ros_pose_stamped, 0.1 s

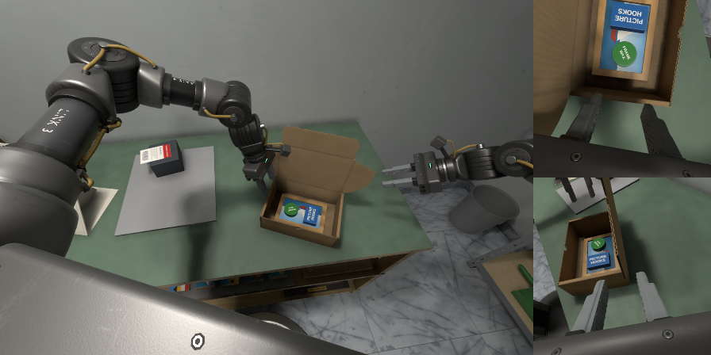R 601 -220 999, 3 81 -58, 100 -3 0, 36. L 527 122 951, 0 -28 -96, -99 13 -4, 49. Base. Head 15 52. Camera 122 19 1514, 60 16 -79, 26 -97 0
right_pose: {position: {x: 0.6006, y: -0.2202, z: 0.9994}, orientation: {x: -0.638, y: -0.618, z: -0.330, w: 0.319}}
right_gripper: {position: 0.0357}
left_pose: {position: {x: 0.5271, y: 0.1219, z: 0.9509}, orientation: {x: 0.650, y: -0.747, z: 0.107, w: 0.094}}
left_gripper: {position: 0.0486}
base: {forward: 0.0000, left: 0.0000, turn_left: 0.000}
head: {pan: 0.263, tilt: 0.907}

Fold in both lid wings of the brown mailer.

right_pose: {position: {x: 0.6013, y: -0.2204, z: 0.9993}, orientation: {x: -0.639, y: -0.618, z: -0.330, w: 0.318}}
left_pose: {position: {x: 0.5362, y: 0.1623, z: 0.9674}, orientation: {x: 0.653, y: -0.706, z: 0.192, w: 0.193}}
left_gripper: {position: 0.0436}
base: {forward: -0.0002, left: 0.0000, turn_left: 0.000}
